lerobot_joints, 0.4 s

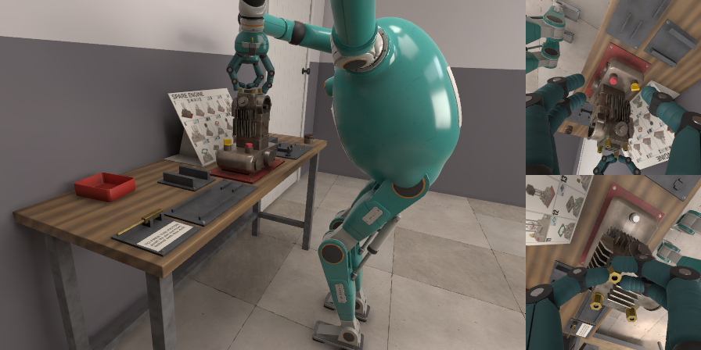R joints 122 28 -75 82 101 -93 -129, 470 75 975, 0 0 -100, -87 -50 0, 6, tips 0 -13 130, 12 6 131, -12 14 131. L joints 94 125 -61 135 123 -72 -121, 327 326 1002, 11 -24 -97, 91 42 0, 63, tips 0 41 145, 12 -39 147, -12 -39 147. Torso joints 417. Base. Camera -89 1158 1063, 38 -86 -33, -91 -42 4
{"right_j1.pos": 121.7, "right_j2.pos": 28.0, "right_j3.pos": -74.6, "right_j4.pos": 81.8, "right_j5.pos": 100.7, "right_j6.pos": -92.7, "right_j7.pos": -129.1, "right_grip.pos": 5, "right_thumb_x.pos": 0.0, "right_thumb_y.pos": -12.8, "right_thumb_z.pos": 129.7, "right_index_x.pos": 11.5, "right_index_y.pos": 6.4, "right_index_z.pos": 131.0, "right_middle_x.pos": -11.5, "right_middle_y.pos": 14.0, "right_middle_z.pos": 130.7, "left_j1.pos": 93.5, "left_j2.pos": 124.8, "left_j3.pos": -60.9, "left_j4.pos": 135.5, "left_j5.pos": 122.9, "left_j6.pos": -72.0, "left_j7.pos": -120.6, "left_grip.pos": 50, "left_thumb_x.pos": 0.0, "left_thumb_y.pos": 40.6, "left_thumb_z.pos": 145.5, "left_index_x.pos": 11.5, "left_index_y.pos": -39.4, "left_index_z.pos": 146.7, "left_middle_x.pos": -11.5, "left_middle_y.pos": -39.1, "left_middle_z.pos": 146.6, "t1.pos": 417.0, "forward.pos": 0.0, "left.pos": 0.0, "turn_left.pos": 0.0}

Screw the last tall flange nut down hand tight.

{"right_j1.pos": 123.9, "right_j2.pos": 28.8, "right_j3.pos": -78.0, "right_j4.pos": 83.0, "right_j5.pos": 103.5, "right_j6.pos": -90.1, "right_j7.pos": -73.7, "right_grip.pos": 0, "right_thumb_x.pos": 0.0, "right_thumb_y.pos": -5.8, "right_thumb_z.pos": 125.6, "right_index_x.pos": 11.5, "right_index_y.pos": 3.9, "right_index_z.pos": 127.8, "right_middle_x.pos": -11.5, "right_middle_y.pos": 7.1, "right_middle_z.pos": 127.8, "left_j1.pos": 93.5, "left_j2.pos": 124.8, "left_j3.pos": -61.0, "left_j4.pos": 135.5, "left_j5.pos": 122.8, "left_j6.pos": -72.0, "left_j7.pos": -120.5, "left_grip.pos": 50, "left_thumb_x.pos": 0.0, "left_thumb_y.pos": 40.7, "left_thumb_z.pos": 145.5, "left_index_x.pos": 11.5, "left_index_y.pos": -40.0, "left_index_z.pos": 146.7, "left_middle_x.pos": -11.5, "left_middle_y.pos": -39.3, "left_middle_z.pos": 146.6, "t1.pos": 417.4, "forward.pos": 0.1, "left.pos": 0.0, "turn_left.pos": 0.0}
